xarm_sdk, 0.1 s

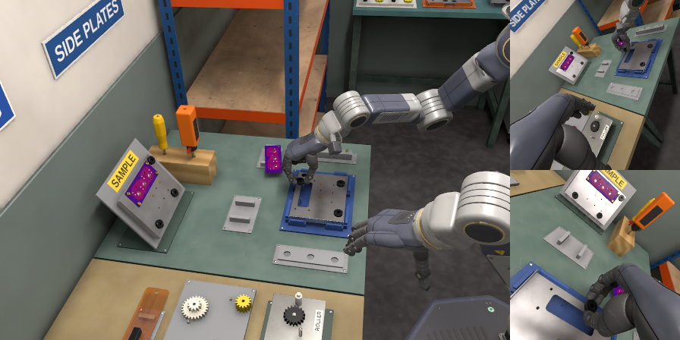R 563 -226 62, 1 1 -100, 96 -27 0, 15, tips 15 31 125, 23 61 126, 6 62 125, -10 42 58, -22 41 52. L 480 221 252, 0 0 -100, -62 78 0, 96, tips 15 12 123, 21 -106 124, 4 -106 125, -13 -107 122, -28 -104 102. Base. Camera 702 708 864, -2 -78 -63, -100 7 -6
right.set_servo_cartesian([563.3, -226.0, 62.4, 179.8, -0.4, 74.1])
right.set_gripper_position(136)
right.move_thumb(15.0, 31.5, 124.9)
right.move_index(23.4, 61.4, 125.9)
right.move_middle(6.2, 62.3, 125.3)
right.move_ring(-10.3, 41.5, 57.6)
right.move_little(-21.7, 41.5, 52.0)
left.set_servo_cartesian([480.3, 220.5, 252.3, -179.9, -0.1, -141.5])
left.set_gripper_position(850)
left.move_thumb(15.0, 12.0, 123.1)
left.move_index(21.1, -105.7, 124.2)
left.move_middle(4.0, -106.2, 125.3)
left.move_ring(-12.5, -106.9, 121.5)
left.move_little(-28.1, -104.4, 102.2)
base.move(0.0, 0.0, 0.0)

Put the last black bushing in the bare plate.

right.set_servo_cartesian([550.7, -270.4, 61.2, 180.0, -0.2, 74.1])
right.set_gripper_position(4)
right.move_thumb(15.9, 39.6, 122.6)
right.move_index(22.8, 57.4, 124.6)
right.move_middle(6.0, 59.0, 124.2)
right.move_ring(-10.5, 41.7, 57.5)
right.move_little(-21.1, 41.0, 52.2)
left.set_servo_cartesian([480.4, 220.4, 252.4, -179.9, 0.0, -141.5])
base.move(0.1, 0.1, 0.0)
